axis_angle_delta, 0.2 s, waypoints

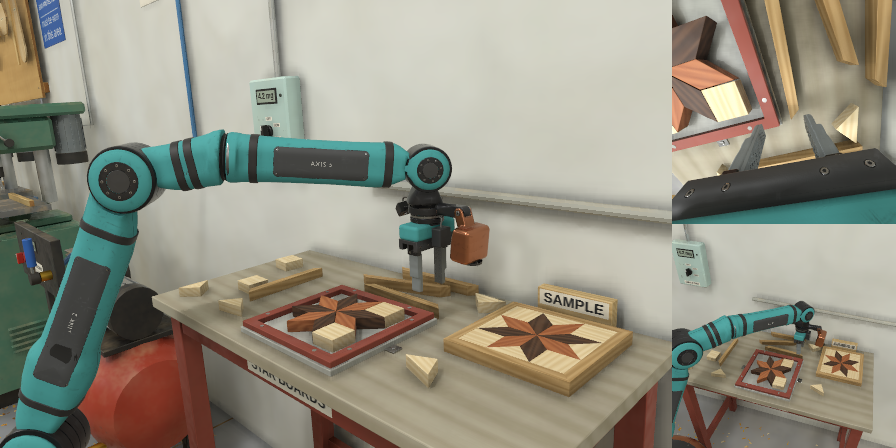R 839 -205 930, -1 0 -100, 92 38 0, 54. Camera 397 -1138 1291, 26 94 -22, 96 -28 -7

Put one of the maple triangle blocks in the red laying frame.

position: 6.5 -0.5 -0.3; rotation: 0.16 -0.24 -0.96 1.6
